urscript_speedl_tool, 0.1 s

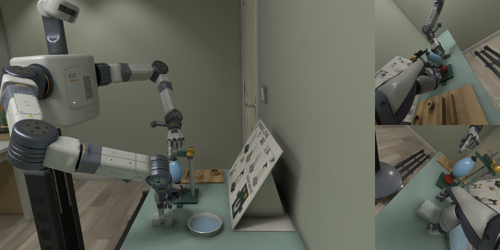R -109 498 828, 0 100 0, 11 0 99, 75, tips 15 2 124, 24 92 125, 6 92 125, -10 40 66, -21 39 59. L -91 429 1166, 2 94 -34, -7 34 94, 0, tips 33 -78 95, 28 -110 121, 5 -40 64, -10 -37 59, -22 -38 54. Base. Camera 1340, -2 24 97, 100 6 0

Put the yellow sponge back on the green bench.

speedl(in_tool([0.007, -0.002, -0.158, 0.00, 0.00, 0.00]), a=5) # right
rq_move(55) # right
set_thumb([0.000, 0.000, 0.000]) # right
set_index([0.000, 0.000, 0.000]) # right
set_middle([0.000, 0.000, 0.000]) # right
set_ring([0.000, 0.000, 0.000]) # right
set_little([0.000, 0.000, 0.000]) # right
speedl(in_tool([0.000, 0.000, 0.000, 0.00, 0.00, 0.00]), a=5) # left
rq_move(255) # left
set_thumb([0.000, 0.000, 0.000]) # left
set_index([0.000, 0.000, 0.000]) # left
set_middle([0.000, 0.000, 0.000]) # left
set_ring([0.000, 0.000, 0.000]) # left
set_little([0.000, 0.000, 0.000]) # left
set_base([0.000, 0.000, 0.00])
